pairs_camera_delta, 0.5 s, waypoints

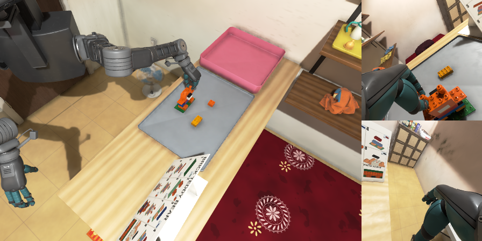R -511 225 742, -5 55 83, 21 82 -53, 96, tips 15 -12 123, 21 106 124, 4 106 125, -13 107 122. L 54 -181 1159, -3 53 85, -83 -49 27, 4, tips 15 -32 124, 16 -57 125, 6 -45 63, -10 -42 56. Base. Camera 1781, 5 -55 -83

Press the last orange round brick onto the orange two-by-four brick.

R: position x=+0 y=+0 z=+0 | L: position x=+1 y=+3 z=+3 grip=-4 thumb thumb_x=+2 thumb_y=-17 thumb_z=-5 index index_x=+3 index_y=+17 index_z=-7 middle middle_x=+0 middle_y=+0 middle_z=+0 ring ring_x=+0 ring_y=+0 ring_z=+0
